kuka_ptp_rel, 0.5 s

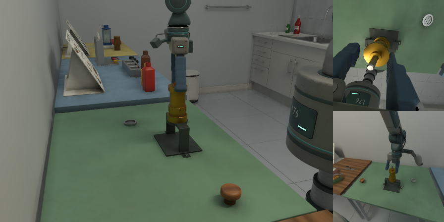R joints 8 34 109 0 36 169, 544 -75 196, 0 0 -100, 4 -100 0, 67. Torso joints 243. Base. Camera 639 797 443, -7 -93 -36, -100 7 0

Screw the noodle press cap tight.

PTP_REL {A1 -0.96, A2 2.23, A3 -4.39, A4 -0.13, A5 2.46, A6 -39.69}
